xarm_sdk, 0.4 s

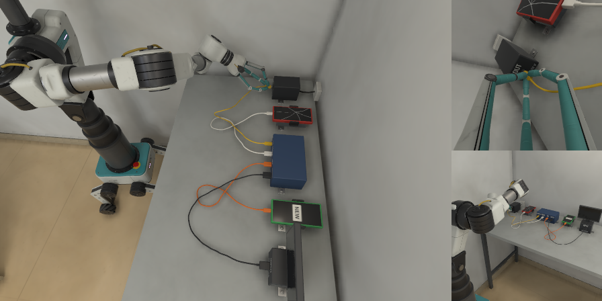R 805 76 50, 79 -9 -61, -61 7 -79, 4, tips 0 -5 198, 9 4 199, -10 4 199. Base. Camera 637 -719 781, -2 53 -84, 100 -2 -3
arm.set_servo_cartesian([805.2, 76.0, 50.2, -127.6, 0.0, -96.8])
arm.set_gripper_position(18)
arm.move_thumb(0.0, -4.5, 198.0)
arm.move_index(9.3, 3.7, 199.1)
arm.move_middle(-9.6, 3.6, 199.0)
base.move(0.0, 0.0, 0.0)

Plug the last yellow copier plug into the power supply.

arm.set_servo_cartesian([813.0, 74.8, 50.1, -127.6, 0.1, -96.9])
arm.set_gripper_position(0)
arm.move_thumb(0.0, 2.0, 195.9)
arm.move_index(-4.8, -3.9, 193.1)
arm.move_middle(5.4, -3.1, 193.0)
base.move(0.0, 0.1, 0.0)
